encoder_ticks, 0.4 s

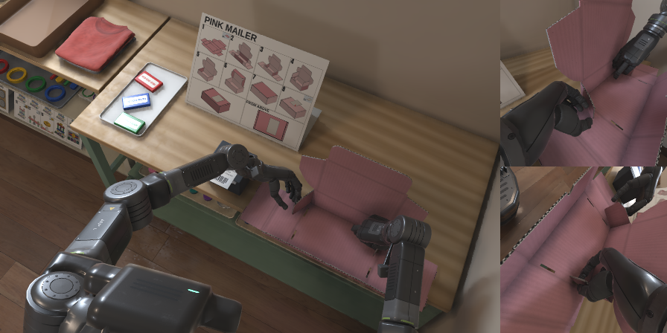R joints 44 19 -27 64 48 -78 -75, 581 -218 767, 22 -30 -93, 14 95 -27, 23, tips 10 32 124, 19 45 118, 5 94 124, -11 41 107, -27 75 108. L joints 58 21 -67 50 109 -45 -19, 580 40 787, -29 -54 -79, -85 52 -4, 20, tips 15 -29 124, 21 -64 126, 4 -64 125, -12 -65 122, -28 -67 109. Torso joints 295. Base. Camera -14 -135 1924, 48 25 -84, 47 -88 1
2552,2270,1745,2780,2589,1156,1191,23,10,32,124,19,45,118,5,94,124,-11,41,107,-27,75,108,2709,2284,1290,2617,3288,1533,1834,20,15,-29,124,21,-64,126,4,-64,125,-12,-65,122,-28,-67,109,295,0,0,2048

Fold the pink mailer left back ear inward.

2557,2263,1732,2746,2570,1161,1192,8,12,44,121,20,42,117,6,96,127,-10,36,103,-30,77,108,2627,2268,1379,2649,3348,1589,1588,20,15,-29,125,21,-64,126,4,-65,125,-12,-65,122,-28,-67,109,294,0,0,2048
